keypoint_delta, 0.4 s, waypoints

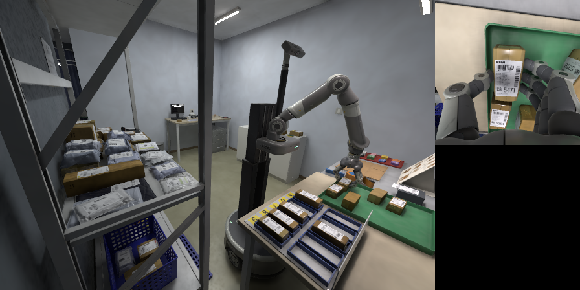R 890 541 949, 0 100 0, 65 0 -76, 51, tips 0 -38 175, 30 37 178, 0 37 178, -30 36 178. Base. Camera 1434, 1 31 95, 100 -3 0

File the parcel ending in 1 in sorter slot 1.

R495470495510500489490500511t500515497i500491499m500491499r500491499 B500500500
